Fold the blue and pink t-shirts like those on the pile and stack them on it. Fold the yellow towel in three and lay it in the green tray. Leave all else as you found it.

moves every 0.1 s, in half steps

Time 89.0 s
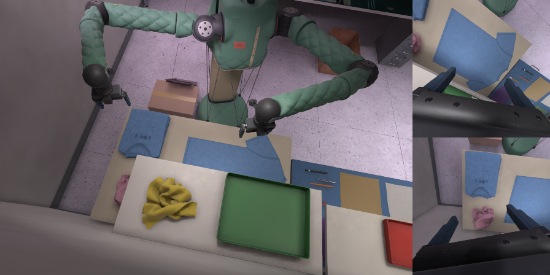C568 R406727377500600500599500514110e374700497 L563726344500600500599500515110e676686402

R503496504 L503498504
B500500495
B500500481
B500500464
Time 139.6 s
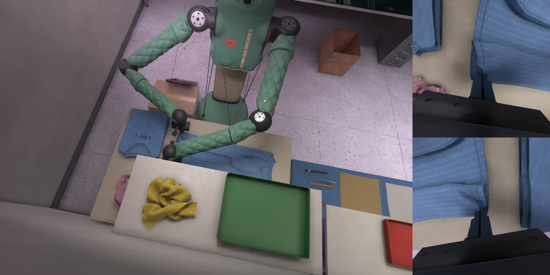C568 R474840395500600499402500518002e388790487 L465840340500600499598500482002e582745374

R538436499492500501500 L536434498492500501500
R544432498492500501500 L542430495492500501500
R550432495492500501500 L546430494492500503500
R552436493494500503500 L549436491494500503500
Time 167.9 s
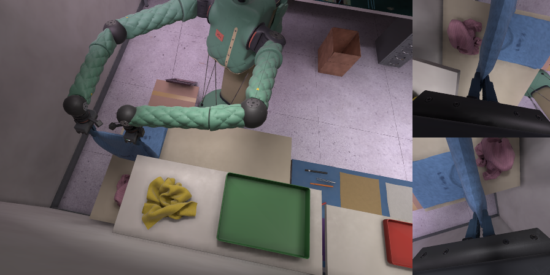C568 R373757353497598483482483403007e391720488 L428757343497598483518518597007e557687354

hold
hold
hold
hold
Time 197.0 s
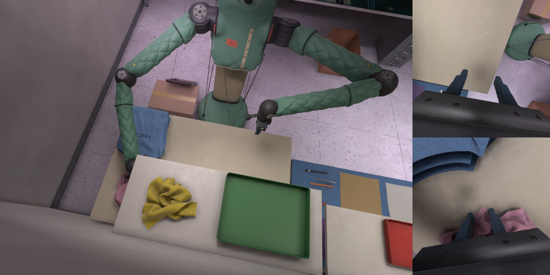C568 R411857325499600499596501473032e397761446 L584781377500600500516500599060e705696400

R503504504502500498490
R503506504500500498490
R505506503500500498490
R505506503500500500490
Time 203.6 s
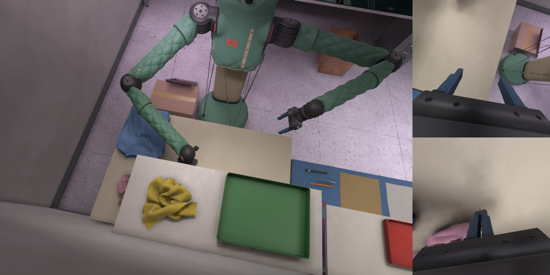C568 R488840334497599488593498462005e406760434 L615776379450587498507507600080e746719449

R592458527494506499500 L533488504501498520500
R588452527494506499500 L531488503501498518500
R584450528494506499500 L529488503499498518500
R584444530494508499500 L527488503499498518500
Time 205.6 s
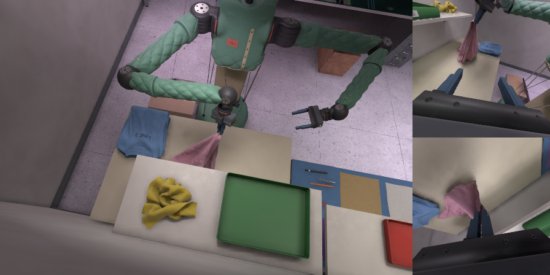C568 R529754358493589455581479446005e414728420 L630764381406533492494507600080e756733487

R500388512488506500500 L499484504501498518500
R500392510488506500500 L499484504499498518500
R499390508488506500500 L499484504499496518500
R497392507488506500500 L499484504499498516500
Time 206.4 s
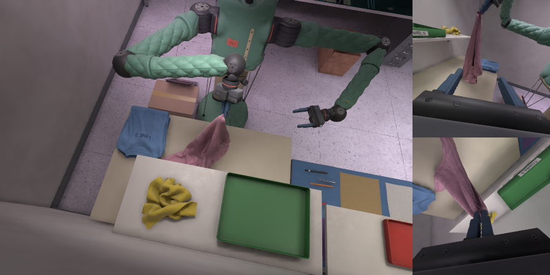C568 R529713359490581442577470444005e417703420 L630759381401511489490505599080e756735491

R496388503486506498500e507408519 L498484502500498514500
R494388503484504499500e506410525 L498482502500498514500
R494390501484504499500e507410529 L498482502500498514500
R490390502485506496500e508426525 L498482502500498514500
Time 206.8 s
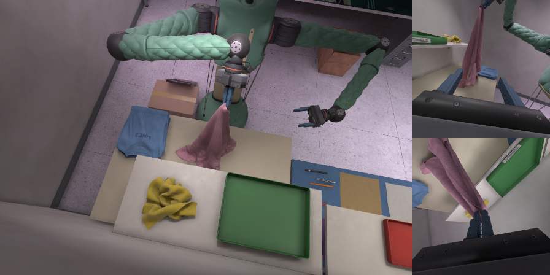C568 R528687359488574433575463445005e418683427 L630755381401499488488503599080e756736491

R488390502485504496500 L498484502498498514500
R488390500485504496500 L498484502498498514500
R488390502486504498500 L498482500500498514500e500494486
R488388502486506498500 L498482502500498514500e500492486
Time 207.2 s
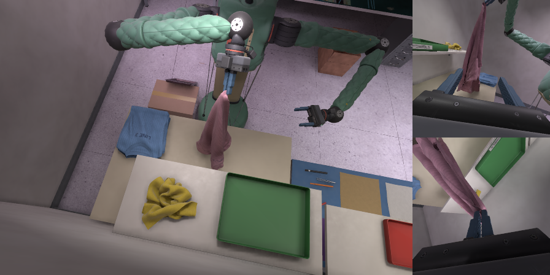C568 R526665358487567427572456447005e419673431 L630753381402489486486502599080e756736491

R490386504484506499500 L499482504500498514500e500492486
R490388504483506497500 L501484504498498514500e499494484
R489394504485504496500 L500484502498498514500e499494482
R489410504487504498500 L498486502500498512500e499492482
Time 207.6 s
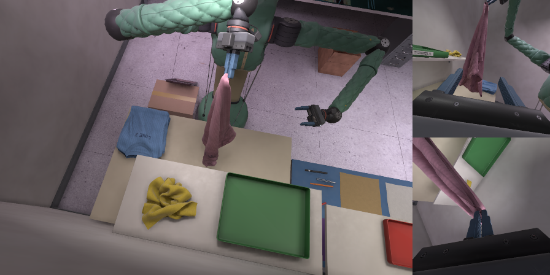C568 R525643359486560421569449449005e422663435 L631750381403479485484500599080e756736490

R490436504490502500500 L496488503501500508500e499488480
R492464503 Le499490482
R494486503
hold
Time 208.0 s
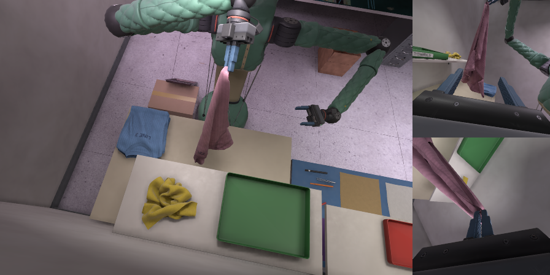C568 R524637358485557419569448450005e423660436 L630749381404477485485499599080e756735489

hold
hold
hold
R497496507 L497494505
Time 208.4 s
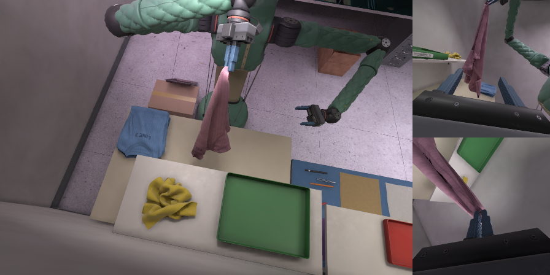C568 R524637358485557419569448450005e423660436 L630749381404477485485499599080e756735490

R495496507 L495494505
hold
R495498505
hold
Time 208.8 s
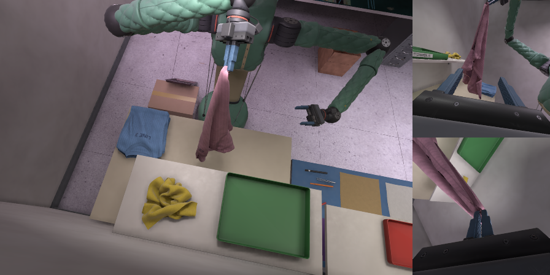C568 R523637359485557419569447450005e422660436 L630749381404477485485499599080e756735490

hold
hold
hold
hold
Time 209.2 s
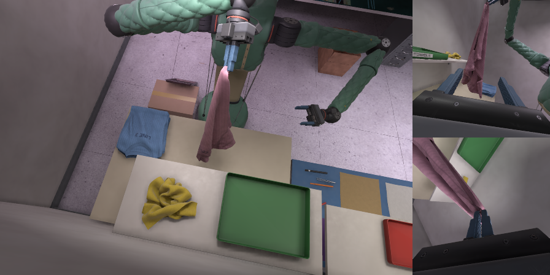C568 R524637359485557419569448450005e422660436 L630749381404477485485499599080e756735490

hold
hold
hold
hold
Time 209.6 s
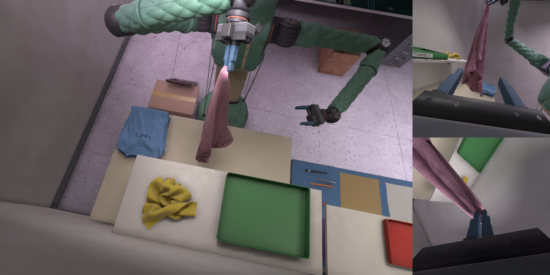C568 R523637359485557419569448450005e422660436 L630749381404477485485499599080e756735490

hold
hold
hold
hold
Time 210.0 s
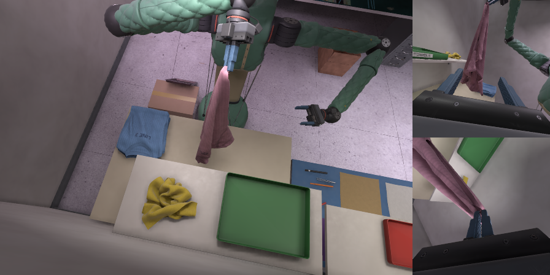C568 R523637359485557419569448450005e422660436 L630749381404477485485499599080e756735490

hold
hold
hold
hold
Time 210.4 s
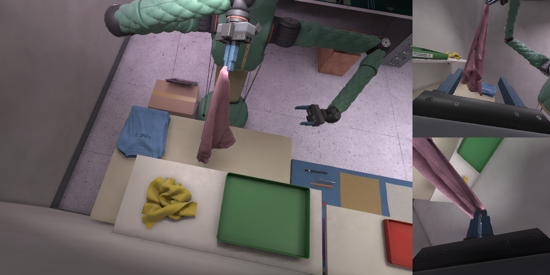C568 R523637359485557419569448450005e422660436 L630749381404477485485499599080e756735490

hold
hold
hold
hold
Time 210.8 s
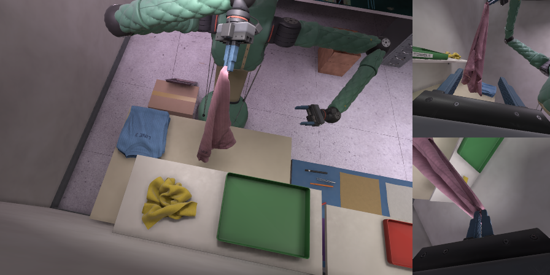C568 R523637359485557419569448450005e422660436 L630749381404477485485499599080e756735490

hold
hold
hold
hold
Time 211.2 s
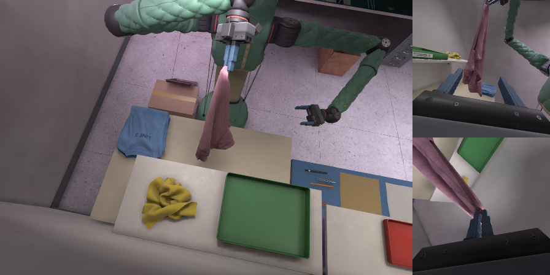C568 R523637359485557419569448450005e422660436 L630749381404477485485499599080e756735490

hold
hold
hold
hold
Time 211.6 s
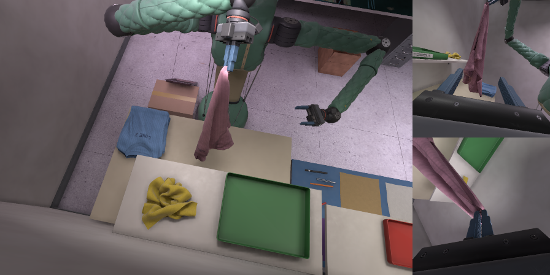C568 R523637359485557419569448450005e422660436 L630749381404477485485499599080e756735490

hold
hold
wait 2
L490480502498500500490
L482460501
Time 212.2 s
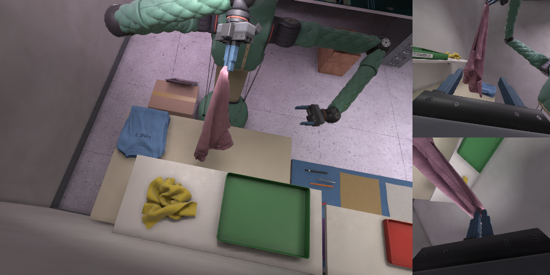C568 R524637359485557419569448450005e422660436 L630748381404477485485500599074e756735489

L470438501500498500500
L463422498500498502500
L457414497
L455414496498498502500
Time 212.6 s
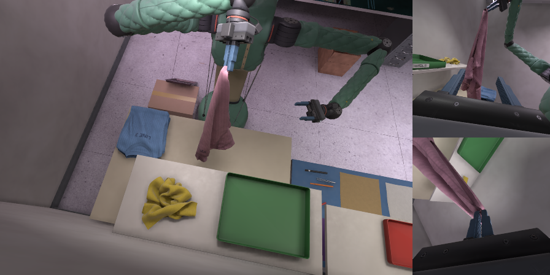C568 R523637359485557419569447450005e422660436 L623733380404476484484500599070e756733486

L452418494
L450418494500498502500
L448418495500498502500
L446420493500496502500
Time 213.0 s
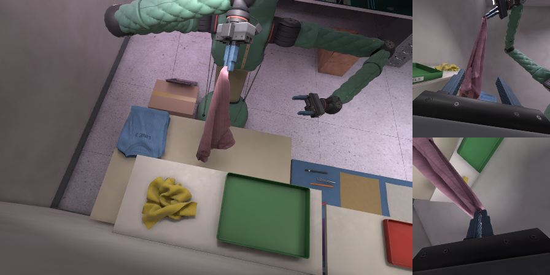C568 R524638359485557419569448450005e422660436 L613717378405475483483500598070e754729477

L444422492
L442424492498498502500
L439424490498498502500
L437426489e477454427
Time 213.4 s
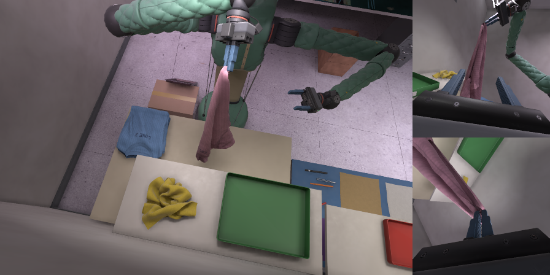C568 R523637359485557419569448450005e422660436 L601702376405474482481500598070e751723465

L437428489500498502500e473450426
L435430489
L431434488
L431438486
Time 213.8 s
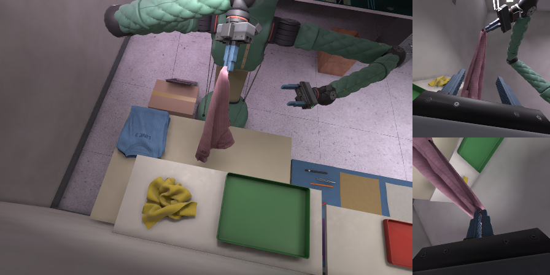C568 R523637359485557419569448450005e422660436 L588689373406473481480500598070e746714451

L428440482
L428444482
L426444482e449466418
L426446482e447474418
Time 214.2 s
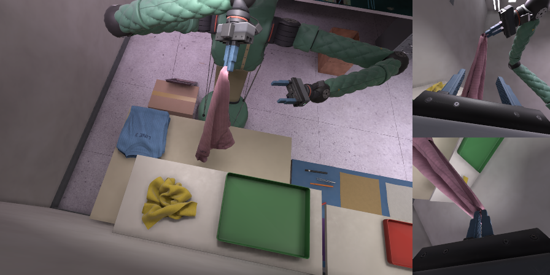C568 R523638359485557419569448450005e423660436 L573677368406473481480500598070e737706435

L439456486e453484431
L454470492e462496446
L475482496e478496469
hold
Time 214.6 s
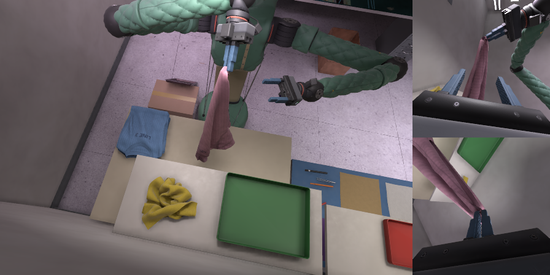C568 R523638359485557419569447450005e423659436 L564671365406473481480500598070e730704425

hold
hold
hold
hold
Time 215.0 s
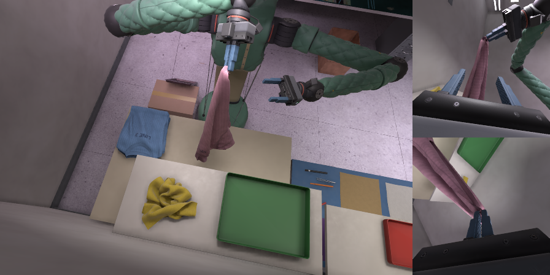C568 R524637359485557419569448450005e423659436 L564671365406473481480500598070e730704425

L492498503
L492498503
hold
hold
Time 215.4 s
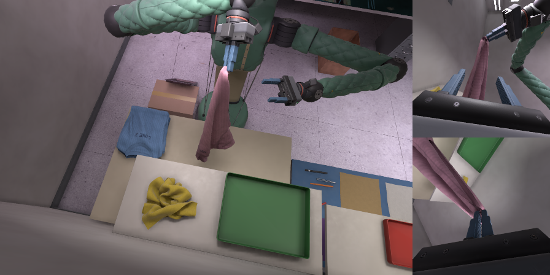C568 R523638359485557419569448450005e423659436 L563671365406473481480500598070e730704424

L497498505
hold
hold
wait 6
L492486499499502496494
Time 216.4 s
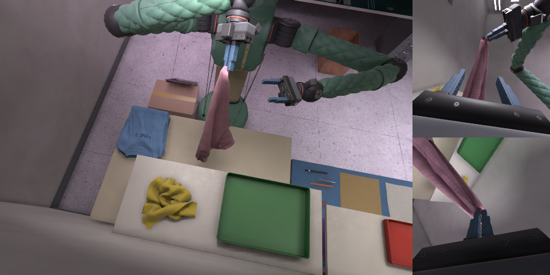C568 R523637359485557419569448450005e423659436 L563671365406473481480500598070e730705424

L487474494499506494500
L480460491500510490500
L476456490502510486500e469404499
L472450489501512484500e461402497
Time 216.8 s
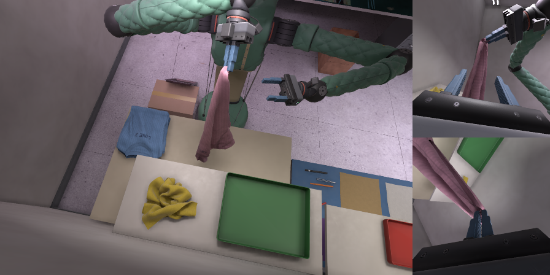C568 R523637359485557419569447450005e422659436 L560665362403479486486500599064e726689425

L467448485501514482500e451392496
L463450486501514482500e441384498
L457452489502514479500e435386497
L454454492503514481500e430400492
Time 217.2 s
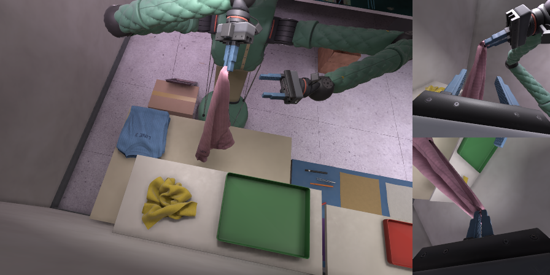C568 R523637359485557419569448450005e423659436 L553655359400492497497501600064e716666427

L450456492501512484500e426418484
L444460494500508490500e431440476
L440464494e436458469
L447472497
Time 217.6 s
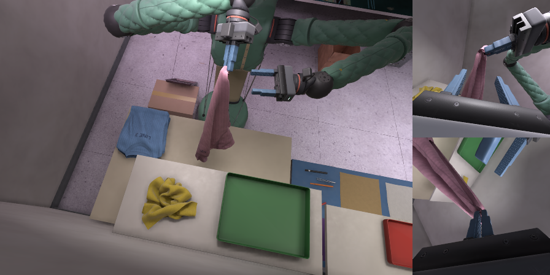C568 R523637359485557419569447450005e423659436 L542647357400500503503500600064e704652425

L460478501
L474486503
hold
L497496505
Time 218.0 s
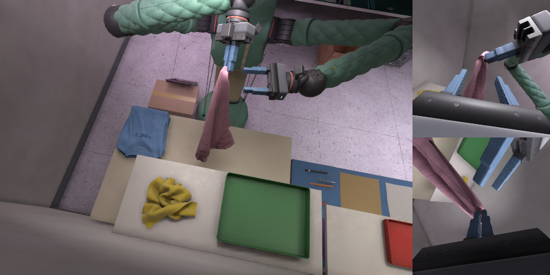C568 R523637359485557419569447450005e423659436 L537645356400500503503500600064e699649422

hold
hold
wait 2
L499496504
hold
